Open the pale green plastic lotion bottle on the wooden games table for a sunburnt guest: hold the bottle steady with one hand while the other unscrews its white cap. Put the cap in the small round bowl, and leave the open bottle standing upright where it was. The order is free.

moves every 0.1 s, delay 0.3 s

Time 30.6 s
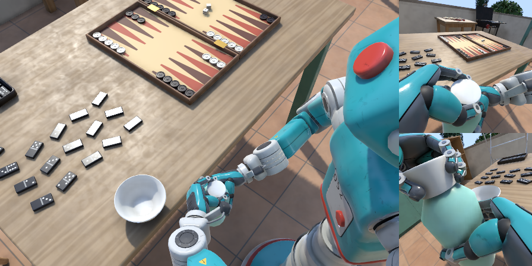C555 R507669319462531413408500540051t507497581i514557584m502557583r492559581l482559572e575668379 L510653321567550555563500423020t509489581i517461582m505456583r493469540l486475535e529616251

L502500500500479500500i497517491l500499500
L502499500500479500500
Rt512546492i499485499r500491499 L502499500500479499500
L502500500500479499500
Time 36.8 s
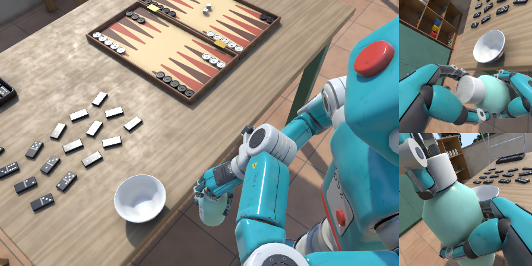C555 R506669319460531414409500542051t508498582i513560584m502558584r491560581l482559572e575668378 L508651320500600501599500516049t510498582i515440583m504440583r493473544l486474539e524614270

L501499499500553500500
Rt502543492i500479499l499498501 L501499499500554500500
L501500499501554500500
L501499499501554501500
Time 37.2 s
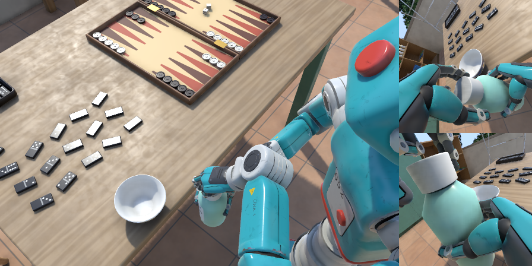C555 R506670319460531414409500542052t510498582i513560584m502558584r491559581l482559572e575668378 L508652320501600499590499456049t510498582i515440583m504440583r493473544l486474539e525614260

L500499500501554501500
L500499500500555501500
L501500500500555500500
L502500500500555500500
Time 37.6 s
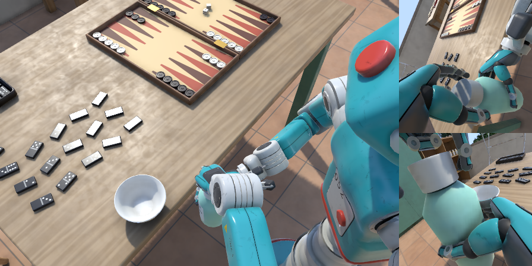C555 R506670319460531414409500542051t510498582i513559584m502558584r491559581l481558572e575668378 L508651320500600500532499405049t510498582i515440583m504440583r493473544l486474539e528618252

L502499500501555500500e490503534
L502499500501555500500
L501499500501547501500
L501499500500535501500
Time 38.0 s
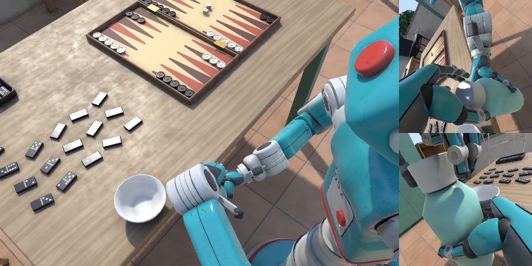C555 R506670319460531414409500542051t510498582i513559584m502558584r491559581l481558572e575668378 L508652320500600499454500411049t510498582i515440583m504440583r493473544l486474539e525623259

Rt501543492l499499500 L502499499500521500500
hold
hold
L501500499500500501500
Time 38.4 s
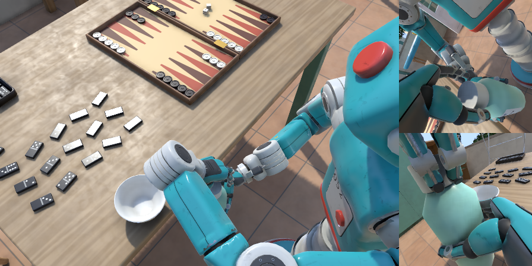C555 R506670320460531414409500542051t510498582i513559584m502558584r491559581l481558572e575668378 L508651320500600500411500454049t510498582i515440583m504440583r493473544l486474539e523623274

hold
Lt500499500m500502500
Lt500497500i500503500m500505500
Rt500543492i501481500l498499500 L500500499
L499500499t500497500i500503500m500505500
L499500500t500497500i500503500m500505500
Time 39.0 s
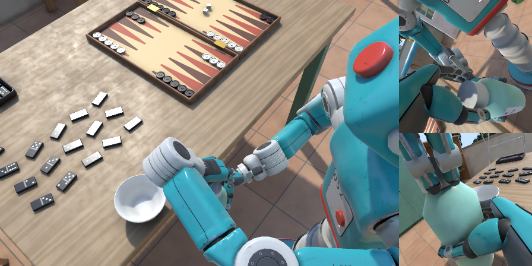C555 R506670319460531414409500542051t510498582i513559584m502558584r491559581l481558572e575668378 L508651320500600500410500457049t510498582i515440583m504440583r493473544l486474539e523622276

Lt500497500i500503500m500505500
Lt500497500i500503500m500505500
Lt500496500i500504500m500505500
Li500504500m500505500
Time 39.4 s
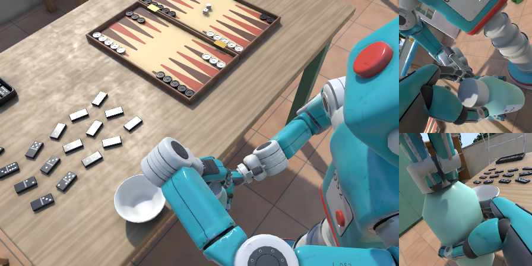C555 R506670319460531414409500542052t510498582i514560584m502558584r491559581l480558573e575668378 L507652320500600500410500457040t510495582i515443583m504446583r493473544l486474539e523622277

L501499499500492500500t500496500i500504500m500501500e500497495
L501499499500480500500t500501500i500506500
L502499498500466500500i500506500
L502500498500454500500t501494499i500504499m500505498
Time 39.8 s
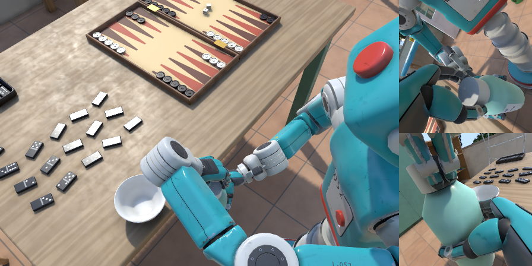C555 R506670319460531414409500542052t510498582i514560584m502558584r491559581l480558573e575668378 L507652320500600500410500457033t510492582i515448583m504451583r493473544l486474539e523622277

L502499498500448500500t502484497i499505498m500508497r500500498l500500499e508498461
L502499499500447500500t503477495i499508498m500511497l501500498
L502499500500447500500t504479495m500510497
L502499500500447500500t504479495i499510498m500512496r500500498
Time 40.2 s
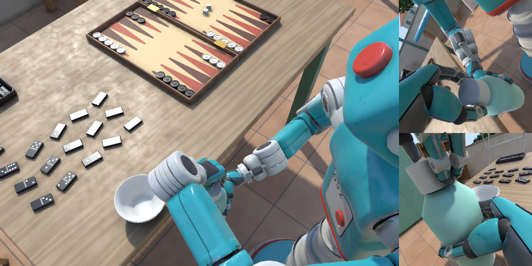C555 R506670319461531414409500542052t510498582i514560584m502558584r491559581l480558572e575668378 L507652320500600500438500421032t509493582i516451583m504451583r493473544l486474539e524623266

L503499500501447500500l500500498
L503499500501447500500i498511498r500500498
L502499500501447500500
L502499501500447500500e496485516
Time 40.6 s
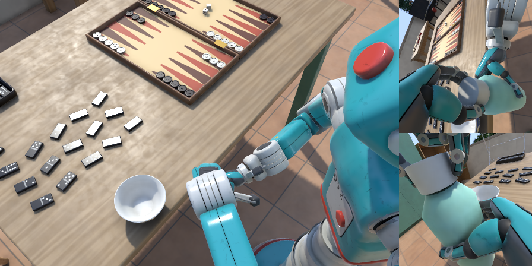C555 R506670319461531414409500542052t509498582i514560584m502558584r491559581l480558572e575668378 L507652320500600499512499401029t509490582i516451583m504452583r493474542l486474537e527618254

L501498501500446500500t506479495r500500498l500499499
L501498501500446500500
L501499500500446500500
Rt504544492i499480499m501483495l500498500 L501499500500446500500
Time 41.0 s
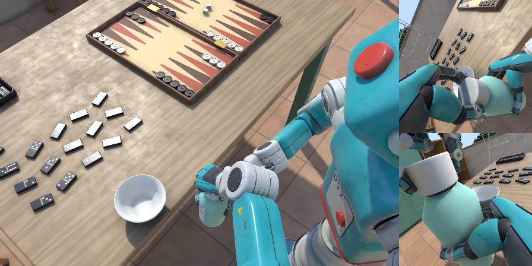C555 R507670319460531414409500542052t507497582i514560584m502558584r492559581l480558572e575669378 L507652320500600499577500437029t508490582i516451583m504452583r493474540l486474535e528611256

L501499500500446500500e496500539
L501499500499446500500
L502499500499446500500
L502500500499446500500
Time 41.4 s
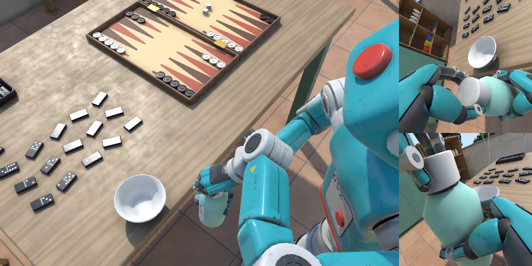C555 R506669320460531413409500542052t509497582i514560584m502558584r492559581l480558573e575669379 L507651320501600500600499510029t509490582i515451583m504452583r493474538l486473535e525608269

Rl501500500 L502499500499454500500e503505526
L502499499500465499500
R502499499 L502498499500478499500
L502496499
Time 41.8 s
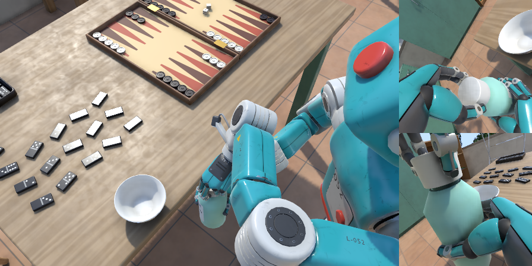C555 R506670320461531413409501542051t512498582i513559584m503558584r491559581l480556573e575668378 L507651321500600500564500577029t510491582i515451583m504453583r493474538l486473535e525610283

L502493500
Rt498544492r501493499l502500500 L502490500t501479495m500510497r500499499l500499499
L502488499
L502488499
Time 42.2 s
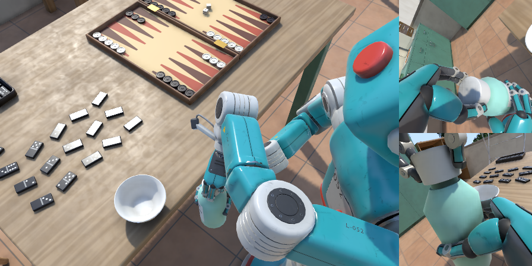C555 R506670320461531413409501542051t513498582i513559584m503558584r491559581l480557573e575668378 L507650321500600500534500594029t512491582i515451583m504453582r493474538l486473535e526610288

Rt497544492r501492499l500499500 L502491499
hold
Lt499479495r500499500
hold
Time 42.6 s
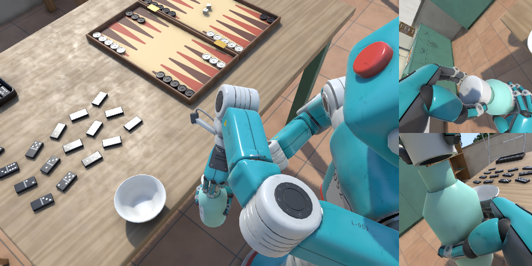C555 R507670319461531413409501542051t510498582i513559584m503558584r492559581l481558572e575668378 L507646321500600500534500594028t512490582i515451583m504453583r494473537l486472534e527606289

hold
L500499499500502502500
L496498500500506504500
Rt503544492i500482500r500490500l499498501 L492497501500511506500e502493500
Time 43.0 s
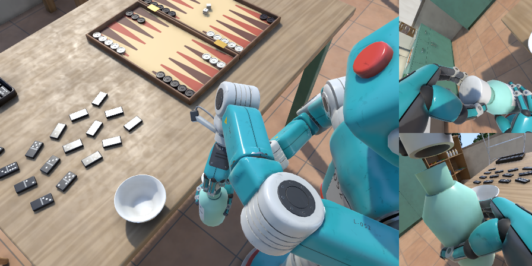C555 R506670319460531414409500542051t507498582i513559584m503558584r492560581l481559572e575668378 L507645321500600500534500594028t511490582i515451583m504453583r494472537l486472534e527605289

L489497501500514507500
R498499504 L488498501500516508500
R493498512500501500500t504544492i500480500m500483496l500496501 L487499502500517508500
R487498520 L487500502499517508500e497505493
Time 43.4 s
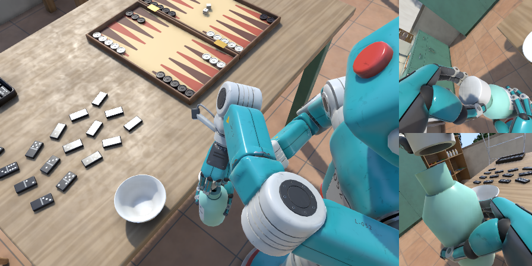C555 R506670319460531414409500542051t507498582i513559584m503558584r491560581l481559572e575668378 L505644321495600500542502591028t510490582i515451583m504453583r494472537l486472534e528604288

R483498527501502501500 L488501502499517508500e495510491
R480497530501502501500 L488502501499517508500e494512491
R480497531500502500500 L488503501499517507500e495511490
R480498531500502500500 L488504501499517507500e495512491
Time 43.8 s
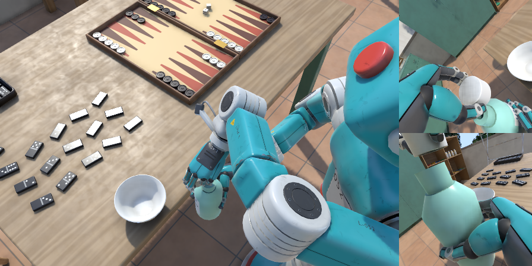C555 R503669324460531414409501542052t509497582i514561584m502558584r491559581l480558573e573666382 L498644322484599502562508578028t510490582i515451583m504453583r494472537l486472534e527603286

R480498531501503501500 L487505501499517507500e496512488
R481498531 L487506501499517506500e496513490
R481500531500502500500 L488507501498517505500e497512489
R480500531500502500500 L488508501497517505500
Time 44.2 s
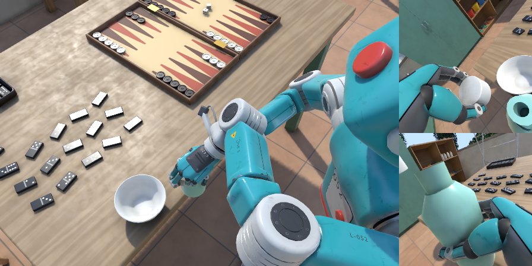C555 R494669338457531415411500545052t509497582i514561584m502558584r491559581l480558573e569659390 L492646324475597506578517560028t510490582i515451583m504453583r494472537l486472534e525608281

R480500531500502500500 L487510501497517506500
R481500531501502500500 L487511501497518505500
R481502530501503501500 L488512501497518504500
R481504530 L488513501496517504500
